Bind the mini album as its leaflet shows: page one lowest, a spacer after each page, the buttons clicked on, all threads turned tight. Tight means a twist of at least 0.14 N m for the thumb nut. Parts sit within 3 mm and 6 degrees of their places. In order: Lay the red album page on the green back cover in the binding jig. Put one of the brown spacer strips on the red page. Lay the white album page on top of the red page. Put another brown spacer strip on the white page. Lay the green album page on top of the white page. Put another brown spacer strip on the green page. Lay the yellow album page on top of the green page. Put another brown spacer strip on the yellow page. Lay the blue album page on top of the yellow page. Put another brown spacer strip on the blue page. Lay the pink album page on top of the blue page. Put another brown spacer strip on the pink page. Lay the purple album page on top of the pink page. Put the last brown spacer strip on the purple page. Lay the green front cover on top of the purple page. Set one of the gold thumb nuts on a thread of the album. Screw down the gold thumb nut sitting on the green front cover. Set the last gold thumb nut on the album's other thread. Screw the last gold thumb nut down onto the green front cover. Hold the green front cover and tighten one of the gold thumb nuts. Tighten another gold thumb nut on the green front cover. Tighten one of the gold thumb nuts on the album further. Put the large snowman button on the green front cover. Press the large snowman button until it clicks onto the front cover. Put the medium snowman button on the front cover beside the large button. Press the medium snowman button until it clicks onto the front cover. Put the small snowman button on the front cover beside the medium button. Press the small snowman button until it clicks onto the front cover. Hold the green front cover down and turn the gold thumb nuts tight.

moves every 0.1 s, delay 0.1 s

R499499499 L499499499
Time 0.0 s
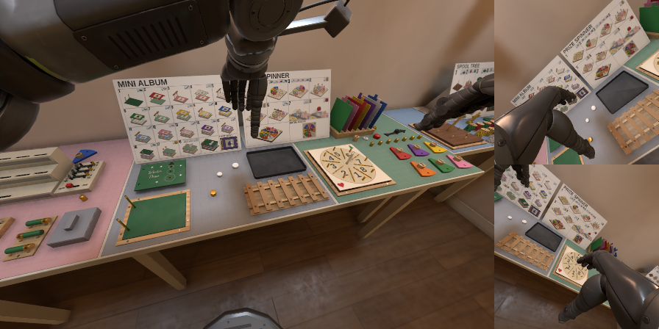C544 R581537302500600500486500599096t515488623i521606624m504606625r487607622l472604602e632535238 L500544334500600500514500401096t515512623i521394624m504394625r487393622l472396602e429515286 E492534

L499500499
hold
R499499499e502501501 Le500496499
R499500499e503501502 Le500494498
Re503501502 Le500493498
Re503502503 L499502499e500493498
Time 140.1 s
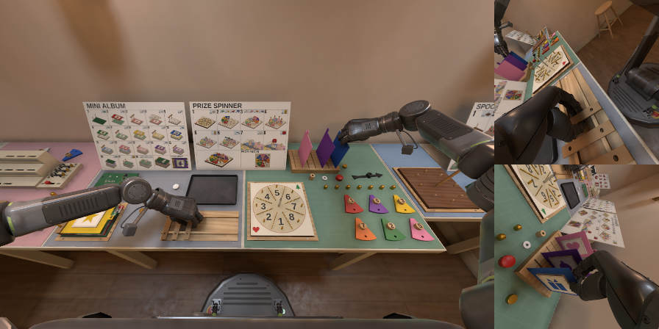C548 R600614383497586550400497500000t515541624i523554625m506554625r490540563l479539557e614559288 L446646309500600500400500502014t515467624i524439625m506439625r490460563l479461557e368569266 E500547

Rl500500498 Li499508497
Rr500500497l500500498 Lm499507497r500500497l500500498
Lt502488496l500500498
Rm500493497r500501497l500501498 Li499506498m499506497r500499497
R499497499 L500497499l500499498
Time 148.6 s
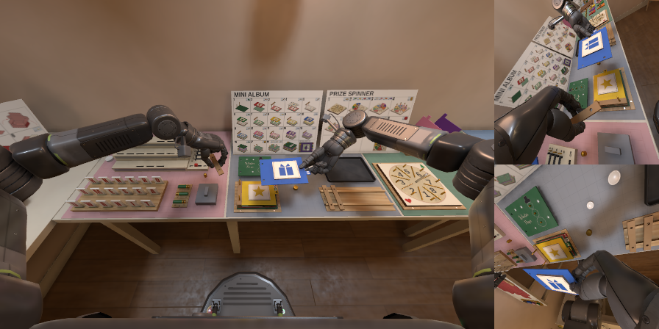C548 R543610343413506450507600500000t515541625i523553626m507553625r490543556l478541551e607556295 L470610349500600500410500455013t515468624i523440625m507439625r490459560l479460555e385558294 E500547

R466525499499500498500e483518511 L499516523500517500500t501493498l500499498
R471521499 L500515522501517500500t501494498i499503499m500503499r499499498
R477520498 L500515521501517500500t501495499i499503499m500502499r499499500
R483520498 L500515522501517500500r500500501l500500501
R489517498 L500513519501515500500
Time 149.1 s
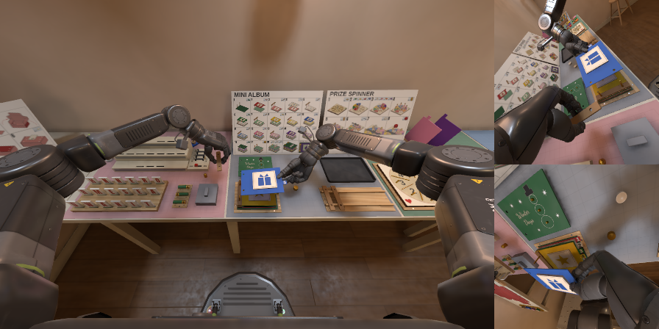C548 R526624342414507450509600499000t515541625i523553626m506553625r490543556l478541551e598566301 L470620363500600500401500488015t515469624i523440625m506439626r490457557l478459552e400567303 E500547

R495509499 L500507510501509500500t500493498m500503499
Lt500494498
R500498498500500499500 Lm500502499r500500501
R500498498
L500499499500500500500t501492498m500503498
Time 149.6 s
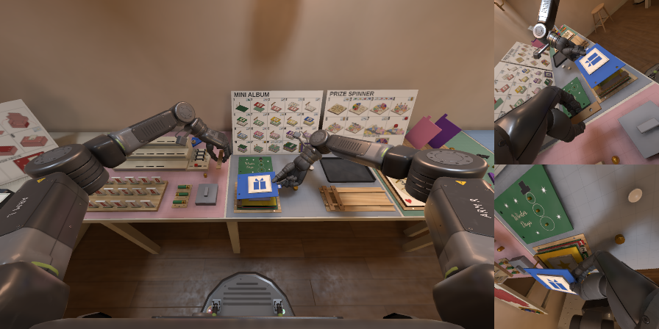C548 R524628342414508450510600499000t515541625i523553626m506553625r490543556l478541551e597568301 L470623367500600500400500499014t515469624i523440625m506439626r490458558l478459553e404568305 E500547

L500499500t501490498i500505499m500505498r500500499l500500499
Lt501488497r500499498
Li499506498l500500498
Lt501491497i499505498r499499498
L500498498t501493498i499503499m499503499
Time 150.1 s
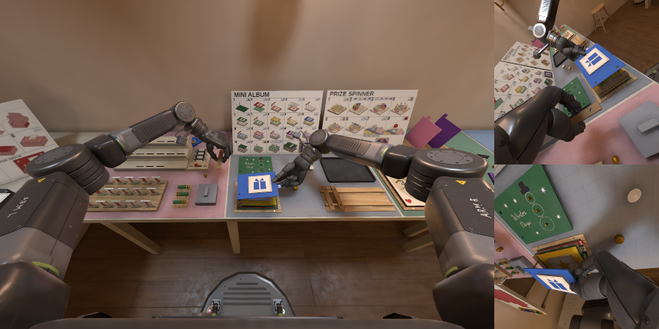C548 R524628342414508450510599499000t515541625i523553626m506553625r490543556l478541551e597568301 L470623367500600500400500500013t515468624i524440625m507439625r490457557l478459552e405568305 E500547

Rt502515494 Lt501494498l501500500
Lr500501501l501500501
hold
Lt500492498
Lt500490498i499504499m500504499r500500499
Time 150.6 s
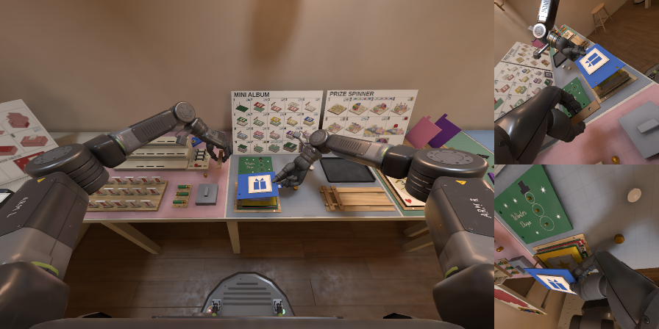C548 R524628342414508450510599499000t515541624i523553626m506553625r490543556l478541551e597568301 L470623367500600500400500499014t516468624i524440625m506439625r490458557l478459552e404568305 E500547

R500500498 Lr500499499l500499499
R500501498500500501500 Lt500491498
R500502499 Lt500494498m500503499
R500502499500501501500 Lt500496499i500503499
R499503499 Lt500497499i500502499m500502499r500501501l501501502
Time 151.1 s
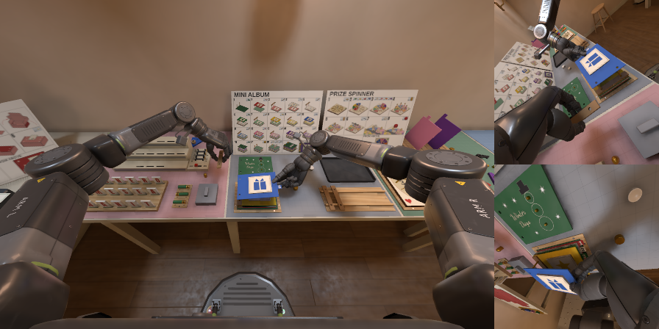C548 R524629342414507450509600499000t515541624i523553626m506553625r490543556l478541551e597568301 L470623367500600500400500499013t515468624i523440625m506439626r490457557l478458551e404568305 E500547

R499504499 Lt500497499i500501499r500501503
R499504499 Lt500497499m500501499r500502503l501502503
R500504499 Lt500496499i500501500r500501503l500501503
R500504499 Lt501492498i500503500m500503499l500500502
R500504499 Lt501488497i499505499m500506498r500499499l500499499
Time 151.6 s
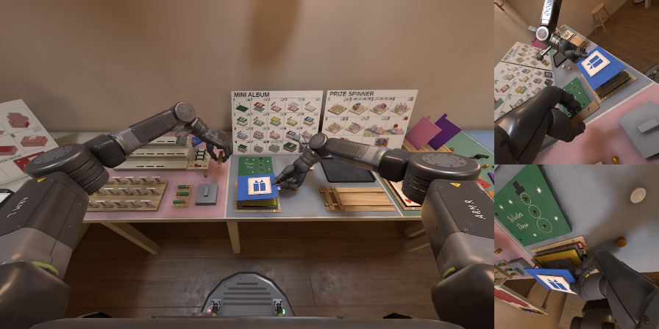C548 R524632342413507450509600498000t515541624i523553626m506553625r490543556l478541551e596570301 L470623367500600500400500499014t515469624i524440625m506439625r490459560l478460555e405568305 E500547

R500503499 Lr500499497
Lt500494498i500502499m500503499l501499498
Lt500501500i500501500r500499497l500499498
Lt499504502i500500501m500499501r500500499l500500499
Lt499504502i500499501r500500501l500501501
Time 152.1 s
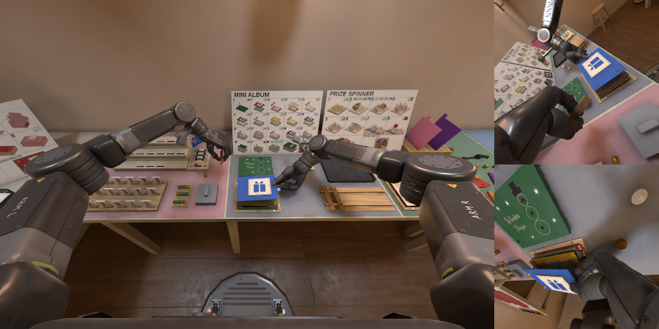C548 R524633342413507450509600498000t515541624i523553626m506553625r490543556l478541551e596571301 L470623367500600500400500499001t516460622i523444624m506443624r490458558l478459553e404568305 E500547

R500500499500500498500 Li500497500m500497501r500501503l501501502
R500503499500499496500 Lt500502500r500501503l501501503
R500505499500499495500 Li501497500r500501503l501501503
R500507499500500495500 Lt500503501i501497501m500498501l500501502
R500504499 Lt500503501r500500502l500500502
